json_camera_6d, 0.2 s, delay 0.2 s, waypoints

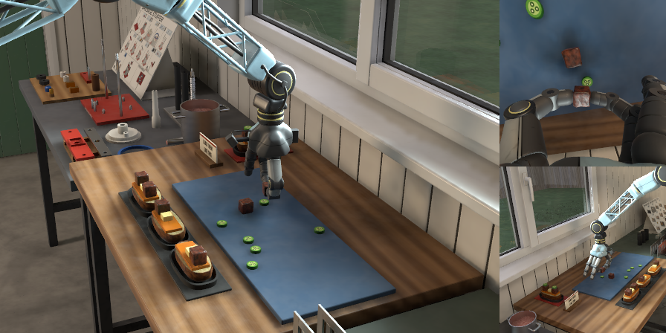R 46 56 1679, -1 90 43, -18 -43 89, 23, tips 0 -26 158, 30 109 169, 0 20 159, -30 109 169. Base. Camera 800, 0 -91 -42
{"arm": {"position": [0.046, 0.056, 1.679], "rotation": [-0.983, 0.073, -0.166, -0.181, -0.428, 0.886], "gripper": 0.023, "thumb": [0.000, -0.026, 0.158], "index": [0.030, 0.109, 0.169], "middle": [0.000, 0.020, 0.159], "ring": [-0.030, 0.109, 0.169]}, "base": [0.000, 0.000, 0.000]}

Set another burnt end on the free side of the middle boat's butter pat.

{"arm": {"position": [-0.034, 0.062, 1.616], "rotation": [-0.959, -0.123, 0.256, 0.284, -0.416, 0.864], "gripper": 0.009, "thumb": [0.000, -0.024, 0.157], "index": [0.030, 0.103, 0.173], "middle": [0.000, 0.016, 0.158], "ring": [-0.030, 0.108, 0.170]}, "base": [0.000, 0.000, 0.000]}
